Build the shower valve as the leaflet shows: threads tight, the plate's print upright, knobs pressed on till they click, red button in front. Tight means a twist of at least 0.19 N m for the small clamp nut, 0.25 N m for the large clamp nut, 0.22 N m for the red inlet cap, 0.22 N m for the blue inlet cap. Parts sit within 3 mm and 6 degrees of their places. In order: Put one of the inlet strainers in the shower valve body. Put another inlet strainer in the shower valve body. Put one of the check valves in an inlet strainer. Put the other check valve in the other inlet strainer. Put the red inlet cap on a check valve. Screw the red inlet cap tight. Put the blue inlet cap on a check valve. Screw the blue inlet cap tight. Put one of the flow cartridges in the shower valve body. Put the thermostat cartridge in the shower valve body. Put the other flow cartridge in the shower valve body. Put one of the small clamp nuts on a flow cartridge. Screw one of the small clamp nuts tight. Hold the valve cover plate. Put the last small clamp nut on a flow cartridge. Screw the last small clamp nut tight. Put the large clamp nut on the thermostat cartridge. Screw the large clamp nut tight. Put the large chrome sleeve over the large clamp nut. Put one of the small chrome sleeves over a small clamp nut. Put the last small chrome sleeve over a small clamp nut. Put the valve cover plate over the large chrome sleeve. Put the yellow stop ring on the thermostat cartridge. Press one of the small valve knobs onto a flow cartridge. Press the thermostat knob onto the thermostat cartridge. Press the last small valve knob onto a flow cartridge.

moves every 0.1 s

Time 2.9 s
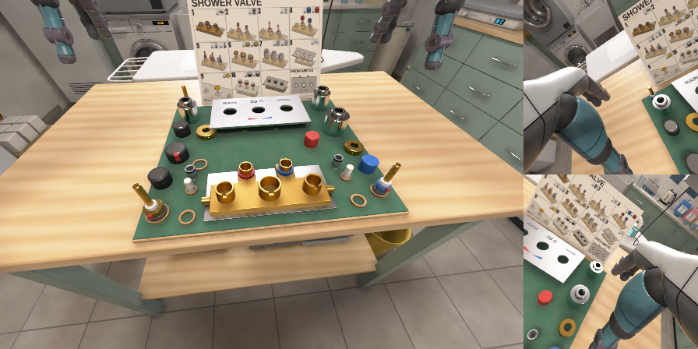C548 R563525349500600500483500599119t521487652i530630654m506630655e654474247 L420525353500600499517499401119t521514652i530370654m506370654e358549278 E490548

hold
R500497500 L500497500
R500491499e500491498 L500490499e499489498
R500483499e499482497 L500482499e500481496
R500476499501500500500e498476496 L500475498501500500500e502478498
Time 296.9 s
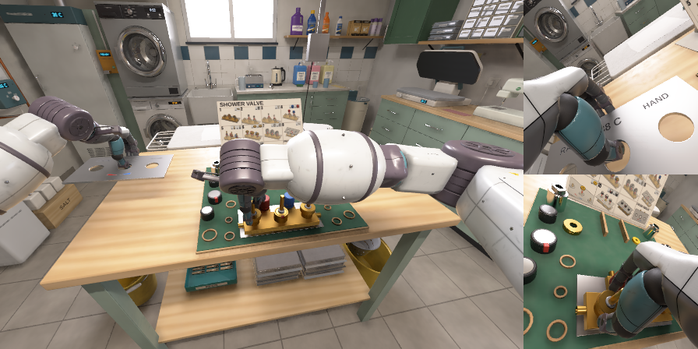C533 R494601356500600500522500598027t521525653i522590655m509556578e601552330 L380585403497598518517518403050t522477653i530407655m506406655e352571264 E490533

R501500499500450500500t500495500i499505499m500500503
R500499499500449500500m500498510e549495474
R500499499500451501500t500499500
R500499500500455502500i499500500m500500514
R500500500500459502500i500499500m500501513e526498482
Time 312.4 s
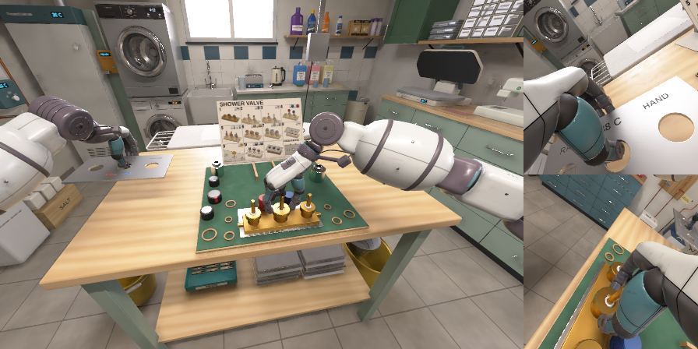C533 R514599359500600500402500479028t521526653i522592654m509556579e631563309 L380585403497598518517518403050t522477653i530407655m506406655e351571264 E490533

R500500500500518500500
R500500500500534501500t503521496i503480496e520491483
R501499499501539501500t502520496
R500499499501538501500i502481497
R500499499500538501500
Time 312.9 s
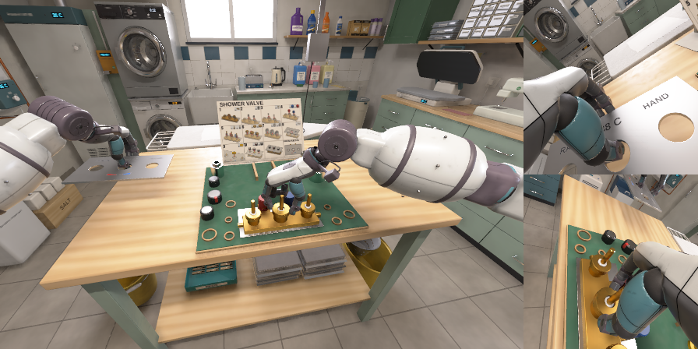C533 R514600359500600499408501540028t521525653i522592655m509556579e639559302 L380585403497598518517518403050t522477653i530407655m506406655e351571264 E490533

R500499499500538501500i502482497
R499499499501539500500
R499499499501540500500t502518497i502483497
R499499500501541500500t502517497i502484497
R499499500500543499500t503516497i502485497
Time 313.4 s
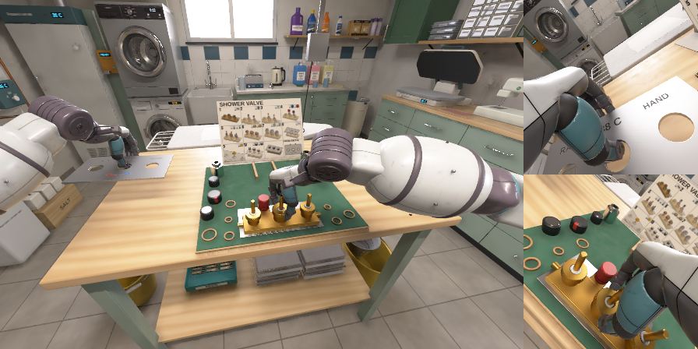C533 R515600359499600499461500592029t521525653i522592655m509556579e638561303 L380585403497598518517518403050t522477653i530407655m506406655e351571264 E490533

R499500500500547499500
R499500500500549499500i502486497e458509533
R499500501500549498500t503518497i502485498
R499500501500545497500t502511499i501491499e453500533
R498500500500535497500t500502500i500499500e463479528
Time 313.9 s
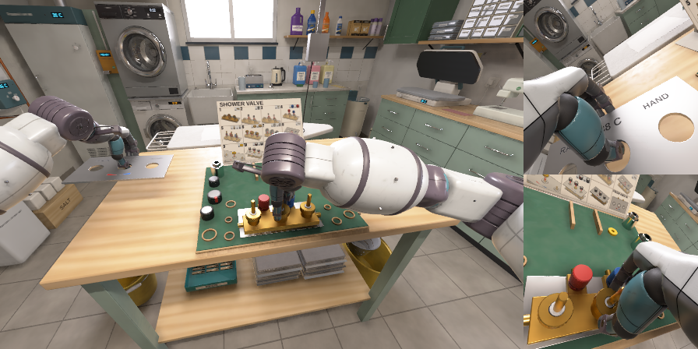C533 R515600359498600500544501590029t520524653i522592655m509556579e618565319 L380585403497598518517518403050t522477653i530407655m506406655e352571264 E490533

R498500500499525498500t501500500i500501500e476459521
R500500500499512498500t501500500i500501500e488460512
R501500500499498498500t501499500e501474502
R500500499499477499500t501499500i500501500e521485489
R500499500500457499500t500496500i500504500
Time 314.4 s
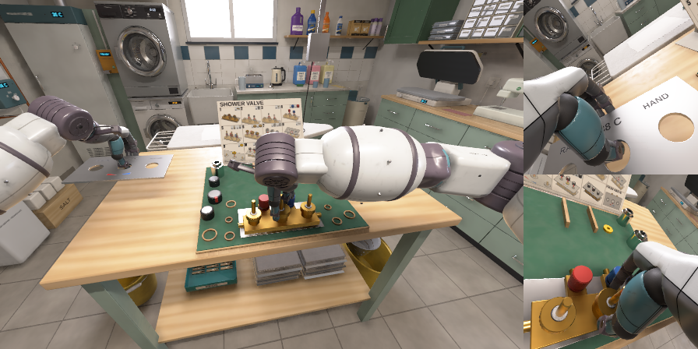C533 R514600359500600500537500593033t521522653i521594655m509556579e616549322 L380585403497598518517518403050t522477653i530407655m506406655e352571264 E490533

R501499499500448500500t500494500i500506500m500501504e550495466
R501499499500447501500i500505500m500498510
R501499500500451501500t500498500i500501500m500496511e543496465
R501499501500455501500m500499512
R500499501500458502500m500500509
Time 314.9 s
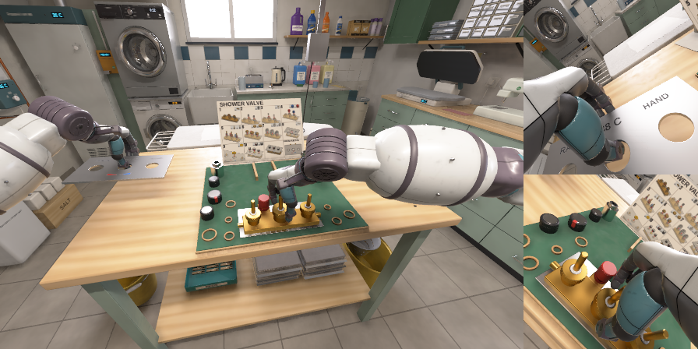C533 R514600359502600500449501586038t521517653i522598655m508554592e637547306 L380585403497598518517518403050t522477653i530407655m506406655e351571264 E490533

R501500500500461502500m500502509
R501500500500463502500e511498489
R501499501500465501500m500501504
R500499501499465501500m500500503
R500501500499465501500m500499499
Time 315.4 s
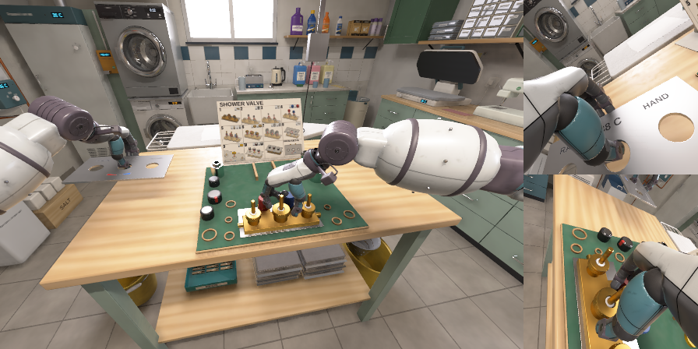C533 R514600359501600501406500534039t521517653i522598655m509555600e641547302 L380585403497598518517518403050t522477653i530407655m506406655e352571264 E490533

R500500501499465501500m500499497
R500500501499461500500e480528517
R500500500499457499500m500499497e471539522
R500502500499458499500t500503500i500497500m500500496
R500500500499463499500t500505500i500495500
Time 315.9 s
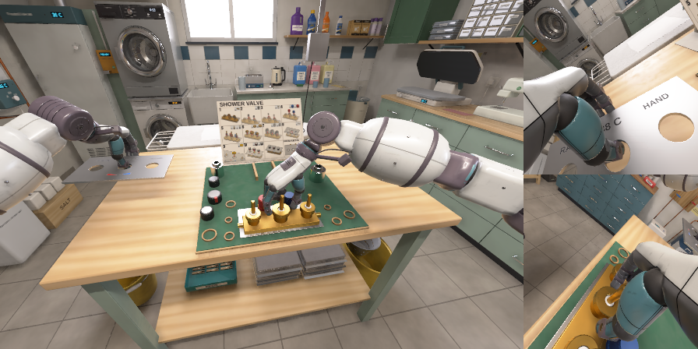C533 R514600359499600501408500461036t521518653i522597655m509554595e631559310 L380585403497598518517518403050t522477653i530407655m506406655e351571264 E490533

R500500499499474499500i500495500
Rt500505500i500499500
R500499499499500499500t500504500
R501499499499506499500t500499500i500499500
R501500500500517500500t501507499i501490499m500500498
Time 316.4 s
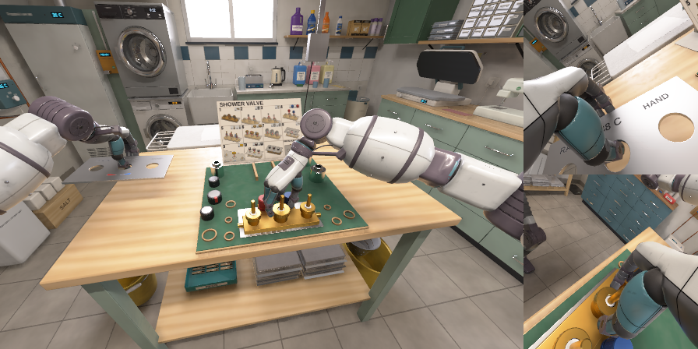C533 R514600359500600500412500453031t521523653i522595655m509554593e626561314 L380585403497598518517518403050t522477653i530407655m506406655e351571264 E490533

R500500500500533500500t502516497i502481497m500499496e527493480
R501499499500543500500t502522495i503476495
R501498499500543501500t502520496i503480496m500500496
R501498499501540502500m500500496
R500498499501538501500t502517497i502483497m500500496e518490484
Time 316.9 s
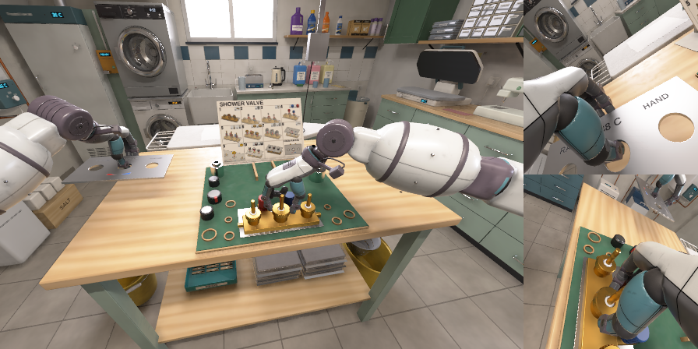C533 R514600359501600499403501526027t521525653i522592655m509554587e638557304 L380584403497598518517518403050t522477653i530407655m506406655e351571264 E490533

R500498498501537501500t502515497i502484497m500500496
R500498498501536501500t502513498i502486498m500500496e507500493
R500498499501537501500t502512498i502488498m500500496
R499498499501539500500t502511498i501488498m500500496
R499498499501541500500t502510498i500489498m500501497
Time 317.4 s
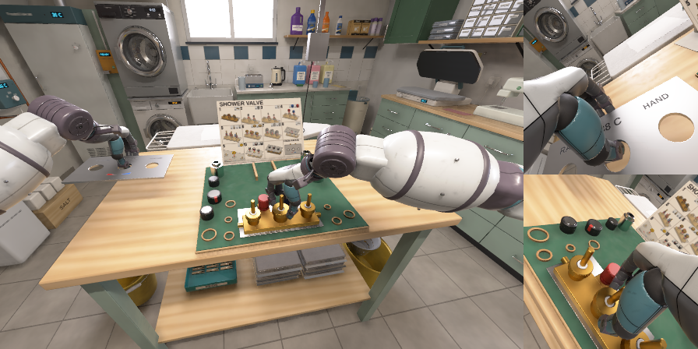C533 R515600359500600499444501583028t520524653i522592655m509554581e640556302 L380584403497598518517518403050t522477653i530407655m506406655e351571264 E490533

R499498499501543500500t502510499m500501498
R499498499500547500500t502510499i501490499m500502498e470504527
R498498500500551499500t502511499i501489499
R498499500500553498500e448507539
R498499500500549498500t502506499i501494499e449503535
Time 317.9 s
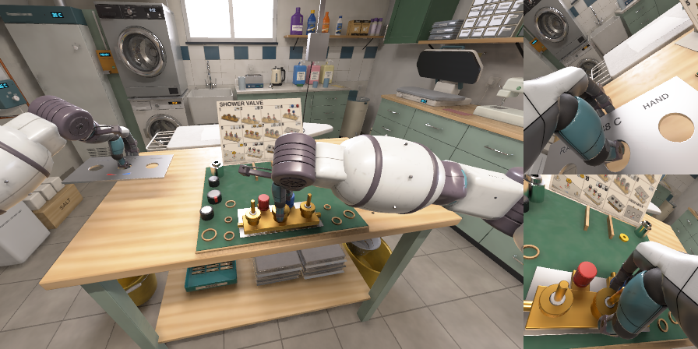C533 R515600359498600499532501595029t520524653i522591655m509556579e623560316 L380585403497598518517518403050t522477653i530407655m506406655e351571264 E490533

R498499500500537498500t501501500i500500499m500499501e459489527
R498499500500525498500t501500500i500501500e475474519
R499499500500510498500t501500500i500501500e489476510
R500499500500493498500t501500500i500501500
R500500499500471499500t501499500i500501500e527491485
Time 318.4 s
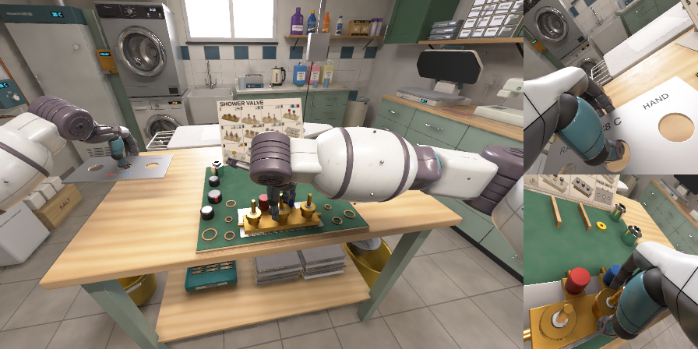C533 R514600359500600500548500588032t520522653i521594655m509555580e614552323 L380585403497598518517518403050t522477653i530407655m506406655e352571264 E490533

R501499499500453500500t501496500i500505500
R501498499500447500500t501495500i500505500m500498505e550493465
R501499500501448500500i500503500m500499510
R501499500500452501500t500499500m500501510
R501500500500456502500m500501509e531498471
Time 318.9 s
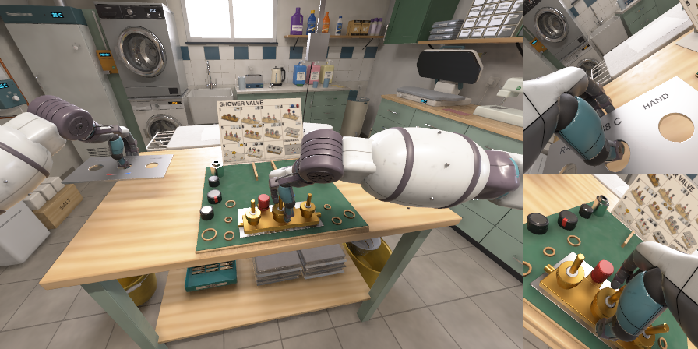C533 R514600359502600500458501591038t521518653i521598655m509554589e635549307 L380584403497598518517518403050t522477653i530407655m506406655e351571264 E490533

R500500500500459502500m500501508
R500499500500462502500m500502508
R500500500499464502500m500502506 Lt500487498
R501500501499465501500e502498498
R501500501499465501500m500501502
